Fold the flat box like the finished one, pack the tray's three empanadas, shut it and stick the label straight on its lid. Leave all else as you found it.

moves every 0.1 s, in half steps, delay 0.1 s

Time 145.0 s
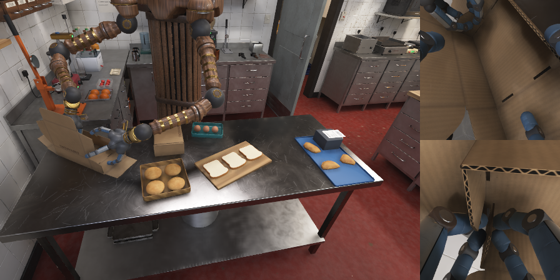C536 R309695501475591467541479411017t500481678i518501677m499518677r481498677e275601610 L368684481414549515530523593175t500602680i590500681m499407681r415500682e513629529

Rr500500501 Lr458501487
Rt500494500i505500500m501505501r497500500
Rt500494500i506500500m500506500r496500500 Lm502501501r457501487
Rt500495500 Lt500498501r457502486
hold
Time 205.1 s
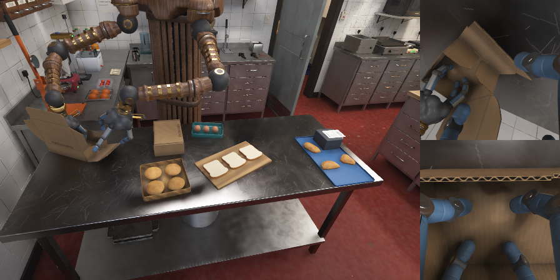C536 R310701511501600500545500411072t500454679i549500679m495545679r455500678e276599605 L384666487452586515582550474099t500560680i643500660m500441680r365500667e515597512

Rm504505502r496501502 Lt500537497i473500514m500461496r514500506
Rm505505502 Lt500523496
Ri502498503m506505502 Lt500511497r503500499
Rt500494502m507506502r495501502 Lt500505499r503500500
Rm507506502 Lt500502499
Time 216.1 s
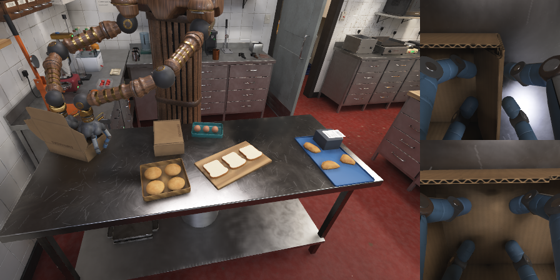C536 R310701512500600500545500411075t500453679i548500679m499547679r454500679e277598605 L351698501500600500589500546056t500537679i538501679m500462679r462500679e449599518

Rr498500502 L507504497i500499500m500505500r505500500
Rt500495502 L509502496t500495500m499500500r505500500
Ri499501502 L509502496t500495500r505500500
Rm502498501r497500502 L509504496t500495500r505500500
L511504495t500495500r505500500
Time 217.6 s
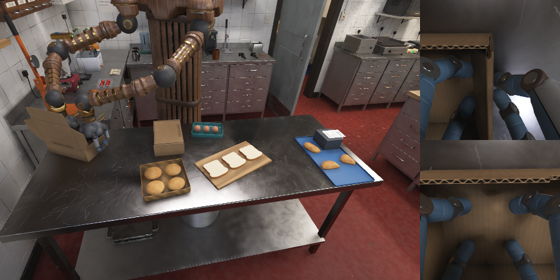C536 R310701512501600500545500411073t500453679i548500679m501546679r454500678e277599605 L353698500500600500589500546037t500517679i541498679m503460679r483500680e451598517

Rt500497501i498500501 Lt500483491i476502490m497524490r522499486
Rm501500500 L502502499t500475484i463502481m497537480r533499474
Rm501501501r496499503 L498500501
Lt500484490i484504493m497518491r523500483
L494494501t500483488i490506495m494512494r527501480
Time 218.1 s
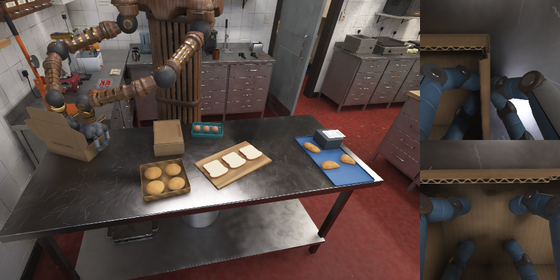C536 R310701511500600500545500411073t500453679i547500679m501545678r453500678e277598605 L353699500501600500589499546013t500510676i523496672m504478672r490500676e451598517

Rm501502501 Lt500480486i487506494m494515492r530501477
Ri497501502 Lt499478485i485507492m493517491r531501475
Rt500498502m500503501 Lt499478484i486507492
Lt499478484m492516491r532502474
Lt499478484i487507493m492515491
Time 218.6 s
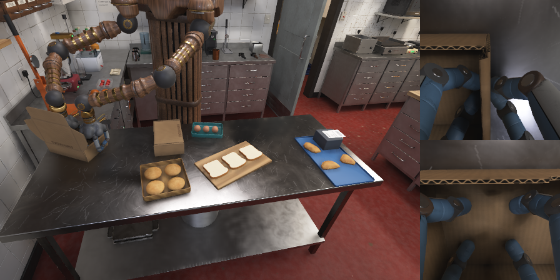C536 R310701512500600500545500411073t500453679i547500679m501546679r453500679e276598605 L353699500501600500589499546012t500510676i522497672m504478673r490500676e450598517

Rt500498501i497500501 Lt499478484
Rm500503501 Lt499477483i488508493m491514491r532503473
Lt498477483m491514492r533503473
L491492504t499488492i494504497m496507496r518502488
Ri497499501 L488490503t500501500i500499500m501500500r501500500
L486488504i501500500m500499500r499500500
Rm500504501 Lt500500499i501500500m500498500r499499499
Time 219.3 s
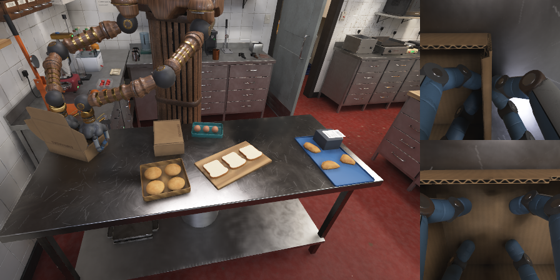C536 R310701512500600500546500411073t500453679i547501679m500546679r453500679e276598605 L353699500501600500589499546016t500513677i523496673m504478673r488502677e450598517

Rt500498500 Lt500499498i502501499m499498500r500498498
Rr495498502 Lt500499498i502501500m499497500r499497499
Rm499504501 L493496505t500512499i513502503m497487503r487497500
Ri497499501 Lt500519499i525504504m495475504r475496500
Rr496498503 Lt500524499i529504505m495471505r472496500
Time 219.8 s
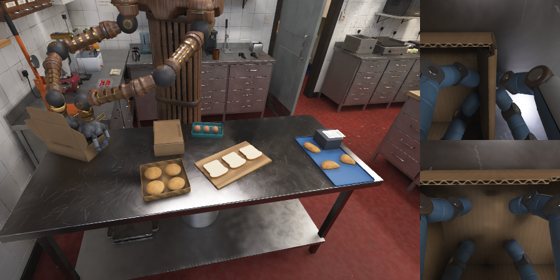C536 R311701512500600500545500411074t500453679i547500679m500546679r453500678e276598605 L352698500501600500589500546034t500522677i531497675m503469675r479501677e450598517

Rm500504501 Lt500515501i522503503m495475503r480498501
Ri497498501 Lt500504502i506501502m497483502r495501502
Li498500501m500499501r503501502
Lt500497501i495500500m501507500r505501501
Li495500500m502512500
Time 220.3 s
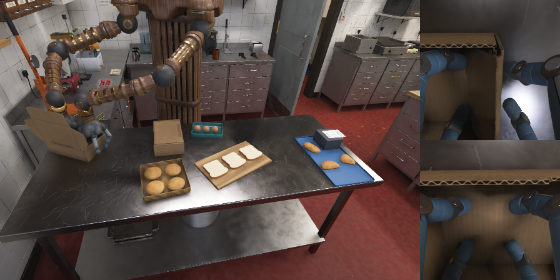C536 R311701512500600500545500411074t500453679i547500679m500547679r453500679e276599605 L351698500500600500589500546077t500539679i554500679m499442679r460499679e450598517

Rr496497503 Li495500500m501510500
Lm501508500
Li497501499m500506499
Rt500499501i497498501m499504502 Li499500500m500505499
Li500500499
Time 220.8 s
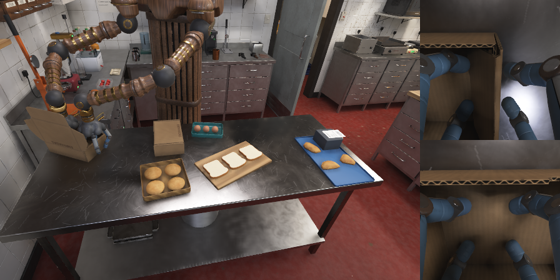C536 R311701512500600500545500411074t500453679i547500679m500547679r453500679e276598605 L351698500500600500589500546065t500538679i549500679m501453679r462500679e450598517

Li501500500m499504499
Rt500499501
Li499500500
Li498500500
Li497500500m499503499
Li496500500
Ri497497502 Li496500500
Rm499505502
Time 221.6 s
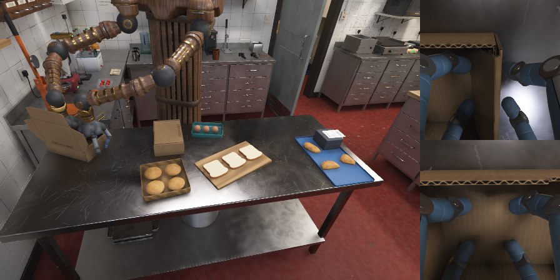C536 R311701512500600500545500411074t500453679i547500679m500547679r453500679e276598605 L351698500500600500589500546063t500538679i547500679m500455679r462500679e450598517

Li497500500
Rt500500501 Lt500498500i499500500m499501500r502500500
Lt500495500m500499500r505500500
L502500499t500495500i501500500
Ri498497501m499505501 L502498499t500495500r505500500
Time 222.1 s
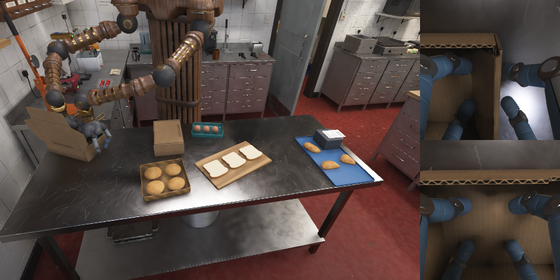C536 R311701512500600500545500411074t500453679i547500679m500547679r453500679e276598605 L351698500500600500589500546060t500535679i545500679m500455679r464500679e450598517

Lt500495500r505500500
Lt500495500i499501500r505500500
Rr496496502 Lt500495500r505500500
Lt500495500r505500500
Ri498497500 Lt500495500r505500500
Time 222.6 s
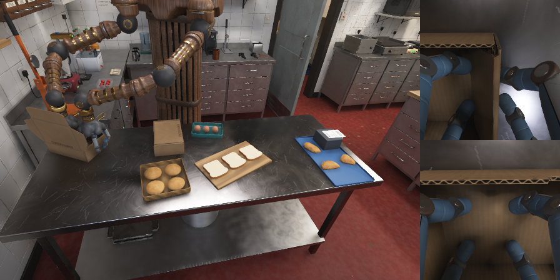C536 R311701512500600500545500411075t500453679i547500679m500547679r453500679e277598605 L352697500500600500589500546053t500527679i546499679m500454679r471500679e450598517

L502500499t500495500r506500500
Rt500499500 Lt500494500r506500500
Ri498496501m500503501 Lt500500499r506500499
Lt500498499i498501499r502500499
Rr497496502 Lt500491495i485500495m500513496r512500493
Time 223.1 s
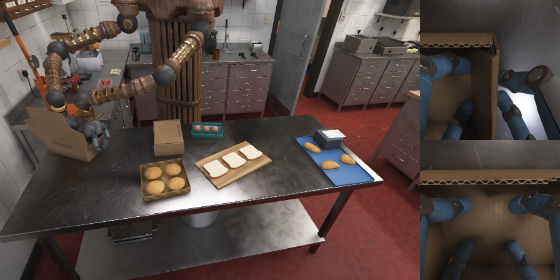C536 R311701512500600500545500411075t500453679i547500679m500547679r453500679e277598605 L352697500500600500589500546049t500522679i546500679m500454679r478500679e450598517

Lt500480490i471500488m500527489r526500484
Lt500473483i462500481m500537481r537500474
Rt500501500 Lt500478485i475501487m499526487r530499478
Rt500501500i498497501r497497502 Lt500479487i485504494m497515494r527498481
Rm500504502 Lt500480487i491506497m494510497
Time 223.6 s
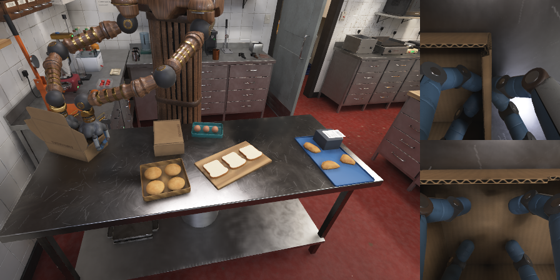C536 R311701511500600500545500411075t500452679i547500679m500547679r453499679e277598605 L353698500501600500589500546014t500512674i522497670m503478669r489501673e451598517

Li491507497r527499481
Lt499480486i492508496m493509496r527499480
hold
Rt500502500 Lt499479485i492509496m492508496r528499479
L491500504
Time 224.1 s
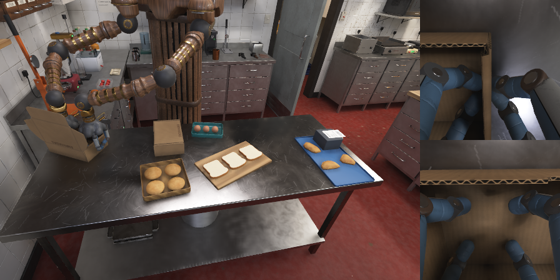C536 R311701511500600500545500411075t500452679i547500679m500547679r453500679e276598605 L353698500501600500589500546013t500512675i521498671m503479671r490501674e451598517

Ri498498501r497498502 L491502504t499478484i493510496m491508496r528499478
L491504504
L491508504t499478483i494510497m490507496r529499477
Rm500503502 L491510504t499477483i495511497m490506496
L491512504t499478484i495511498r528500479
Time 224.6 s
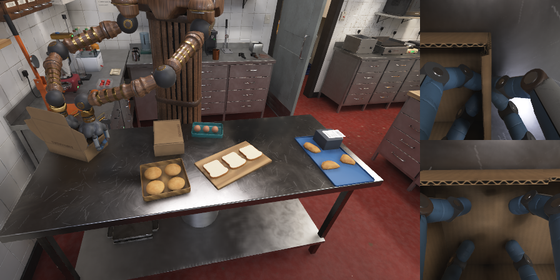C536 R311701512500600499545500411075t500453679i547500679m500547679r453500679e276599605 L353698500501600500589500546012t500511675i521499671m502480670r490501673e450598517

Rt500502501i498497502 Lt499479485i496511498m489505497r526500481
Lt500482488i485501491m499513492r525499481
hold
Rt500502500
L497502499500500500500
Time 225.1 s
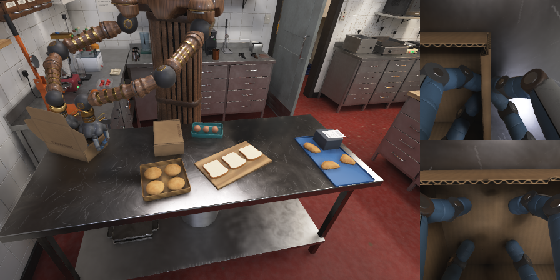C536 R311701512500600500545500411075t500453679i547500679m500547679r453500679e277599605 L353698499501600500589500546011t500511675i520498670m502480670r490501673e450598517

hold
Ri499497501 Lm497512493
hold
Rm500502501 L500500500500500500500
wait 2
Lt500484488r524500482
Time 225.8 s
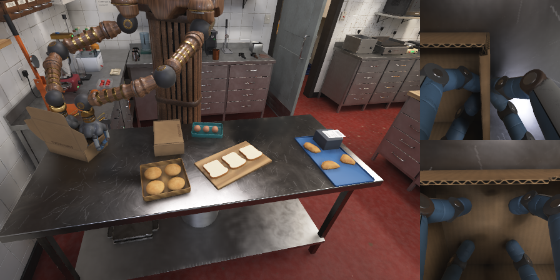C536 R310701512500600500545500411075t500453679i547500679m500547679r453500679e276599605 L353698499501600499589499546011t500510674i520497670m503480670r490500673e451598517

hold
L500500500t500485488m496512492r523499482
Ri499497501
Rm500501501 Lm496513492r522499482
Rt500502499i499497500r497497502 Lt500486489
L498502501t500492493i491503495m497508496r513498490
L494506502t500500498i498501499m499502499r501497498
Rm500501501 L491510504501500502500t500504500i501500500m500499500r496496501
Lt500504500i502500500m500498500r495496501
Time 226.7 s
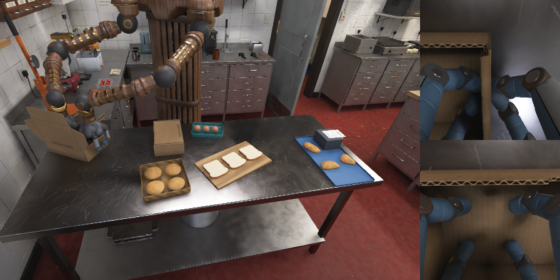C536 R311701512500600499545499411075t500453678i547500678m500547679r453500679e276599605 L353698499501600499589499546012t500512673i520497670m503480669r489501672e451598517

Lt500503500i503500501m500497501r496495501
Lt500502500i503500501m500496501r497496500
Rt500503500 Lt500511502i512501504m499488504r489497502
Lt500523504i523503506m497476507r477498504
Lt500525504i528504507m496471508r474499505
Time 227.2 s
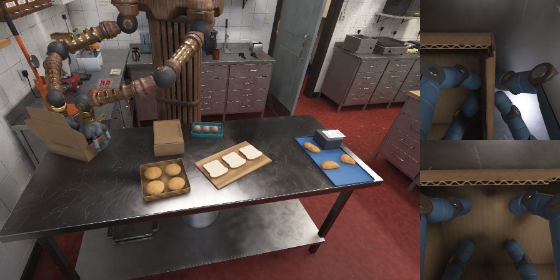C536 R311701512500600499545499411075t500453678i547500678m500547679r453500679e276599605 L352699500500600500589500546031t500522675i528496673m504472672r479499674e450599517

Ri498497502 L500502500t500513503i526505506m496473507r483500504
Lt500502502i520504504m498491503r495501502
L502500499m500502500r502501500
Lt500498500i503501501r503501500
Rm499501501 L500498500i490499499m500506499
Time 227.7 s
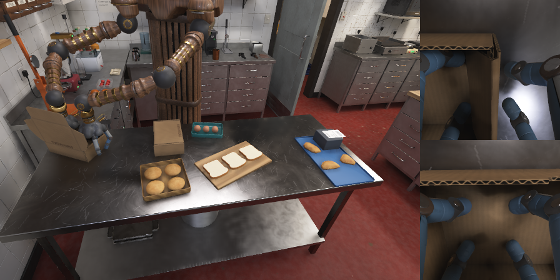C536 R310701512500600499545499411075t500453679i547500679m500547679r453500679e276598605 L352699500500600500589500546072t500539679i560502680m500447679r460499679e450599517

Rt500503501 L500496500i486498499m499505499
L500496500i486498499m499505499
L500496500i490499499
Rt500502500m499500500 Li492500499
L500498500m500500501
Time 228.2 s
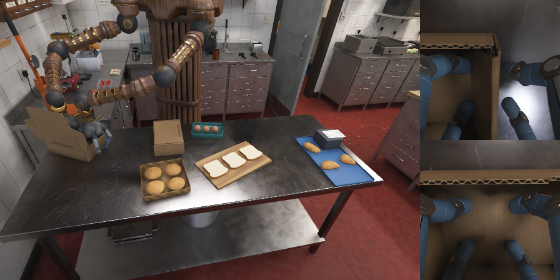C536 R310701512500600500545500411074t500454679i547500679m500548679r453500679e277598605 L352698500500600500589500546066t500538679i546499679m500453678r462499679e450599517

L498496501i495501499
Li496501499m500500501
Rr497496501 Lm500502500
Rm499499500 Li497501499m500504499
Rt500501499 Lm500504499
Ri499496501 Lm500505500
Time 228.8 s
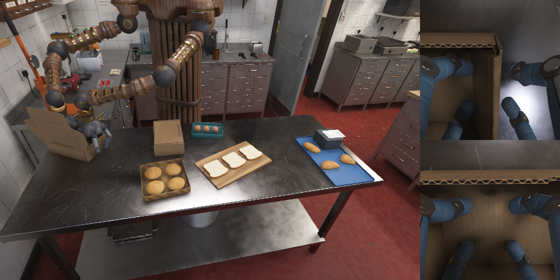C536 R310701512500600500545500411074t500454679i547500679m500548679r453500679e277598605 L352698500500600500589500546064t500538679i542499679m500454679r462499679e450598517

R501530506m500499501 L501500497t500497500i499501500m500503500r504501500
R502506506 L504502494i500501500m500504500
R503476503 L505504491t500496500m500501500r505500500
R504444500499498503500t500499500i500497500 L504502494t500497499i494500498m500506498r505500498
R507416501i500502500r501502500e488456497 L503498497t500491496i484500494m500515494r514500494
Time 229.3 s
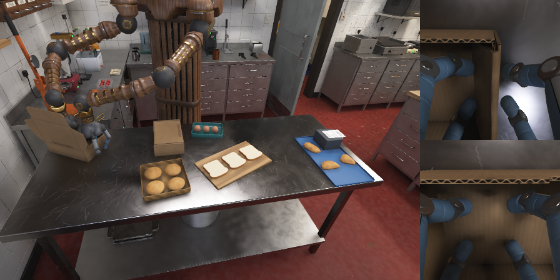C536 R310699512500600500545500411073t500454678i546497680m500547679r451497680e276598606 L351699499500600500589500546056t500535679i542500679m500459679r465500679e450599517

R509404505500500500500i501503499m500500499r502503499e486448497 L502496495t500484492i473500488m500526488r524500487
R507406512500506500500t500496500i504503499m500503499r499503499e486454504 L499498494t500478487i467500482m500533482r531500480
R513434531497518499500t500491500i509502499m500509499r493502499e486478523 L498500494499500498500t500485491i476500487m499523487r524499485
R519464549495528498500t500497500i504501500m500504500r497501500e484496544 L497500499498502494500t500491496i484501493m498514494r516498492
R521488559495532498500t500494500i507500500m500507500r494500500 L498498501497500493500t500497500i492503498m497507498r509495497
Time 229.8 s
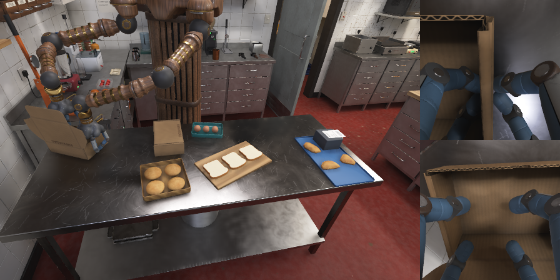C536 R312676515499600498540499409080t500449679i549500679m500549679r450500679e271586610 L351699496501600500589499546013t500516669i517498668m502484668r487504667e449598518

R522500562495534498500t500491500i510500500m500510500r491500500 L501498502498500494500t500498501i496504500m497504500r506494499
R525502563495534498500t500485500i515500500m500515500r485500500 L503500501498500494500t500501502i500504501m497500501r502494500
R524500561496534500500t500483500i518500500m500517500r483500500e493522551 L503498501498500494500t500505503i505505503m496495503r496494503
R523502560496534500500t500483500i518500500m500518500r482500500e494518548 L501498502497500493500t500507504i509505504m496491504r492494504
R523502560496534500500t500483500i519500500m500519500r481500500 L501498502497500493500t500508504i512505505m497489505r490494505
